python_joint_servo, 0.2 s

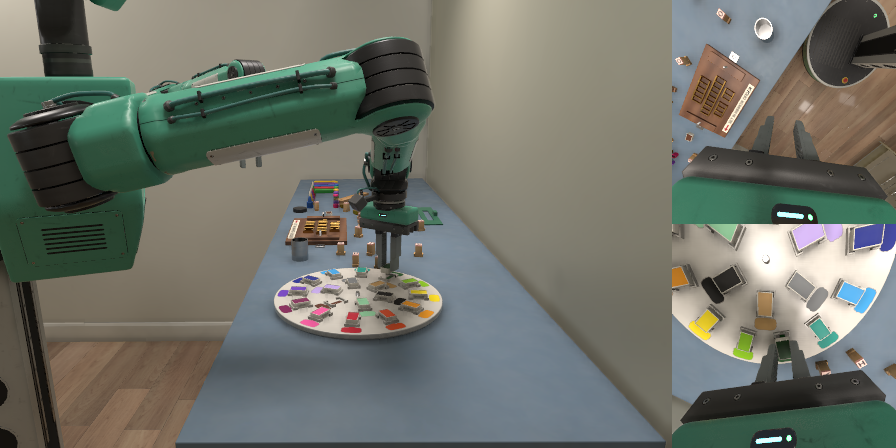R joints 103 20 -117 92 -78 67 33, 603 -61 45, 0 1 -100, -55 83 0, 18. L joints 108 70 -87 133 108 -100 -21, 395 298 220, -1 0 -100, -100 -8 1, 30. Torso joints 572. Base. Camera 172 -950 387, 33 91 -25, 94 -34 -1
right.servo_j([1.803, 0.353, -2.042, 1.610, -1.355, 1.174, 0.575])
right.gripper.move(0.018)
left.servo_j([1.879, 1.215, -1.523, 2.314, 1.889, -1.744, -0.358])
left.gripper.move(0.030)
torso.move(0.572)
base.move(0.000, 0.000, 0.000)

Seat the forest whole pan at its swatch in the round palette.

right.servo_j([1.795, 0.345, -2.048, 1.598, -1.357, 1.179, 0.572])
right.gripper.move(0.013)
